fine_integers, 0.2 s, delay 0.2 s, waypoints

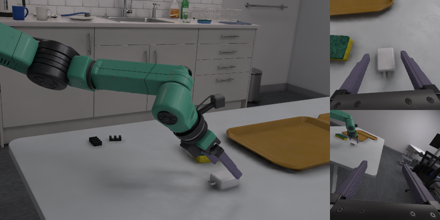R 300 -352 254, 81 58 -7, 57 -76 31, 80. L 680 291 49, 57 41 -71, 58 -82 -1, 71. Camera 571 -511 426, -4 95 -30, 100 7 6
29970,-35216,25397,-19291,-9717,-19914,8000,67994,29127,4901,-25815,-8188,-10548,7109

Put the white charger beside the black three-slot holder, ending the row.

29991,-35237,25388,-19280,-9723,-19923,8000,67888,28887,4837,-25951,-8278,-10419,7109
